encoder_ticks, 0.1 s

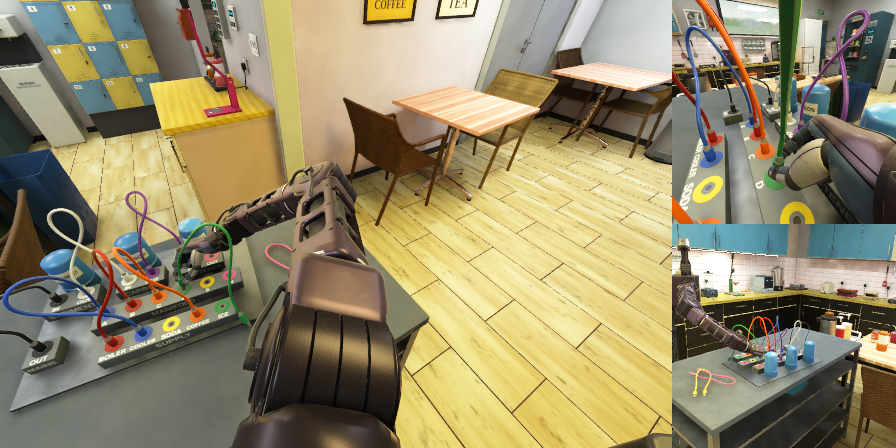R joints 14 84 -48 74 -1 32 128, 448 -450 71, 27 66 -70, 95 -28 10, 3, tips 14 29 104, 13 51 105, 6 38 53, -9 36 47, -18 35 42. Torso joints 722. Base. Head -86 41. Camera 56 -88 590, 5 -75 -66, -100 -7 0
2212,3003,1499,2895,2042,2410,3501,3,14,29,104,13,51,105,6,38,53,-9,36,47,-18,35,42,722,0,0,2048,1071,2520

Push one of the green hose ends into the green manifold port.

2225,3001,1490,2900,2011,2396,3523,0,15,41,100,14,38,101,6,38,53,-9,35,47,-18,34,43,722,0,0,2048,1071,2520
